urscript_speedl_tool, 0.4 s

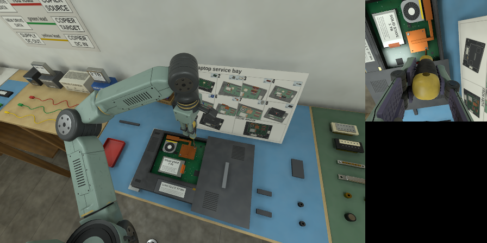R -27 497 297, 0 100 1, 45 -1 89, 31. Base. Camera 1562, -10 83 55, 99 12 0

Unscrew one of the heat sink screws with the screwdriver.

speedl(in_tool([-0.002, 0.003, 0.000, 0.00, 0.00, 2.18]), a=5)
rq_move(255)
set_base([0.000, 0.000, 0.000])
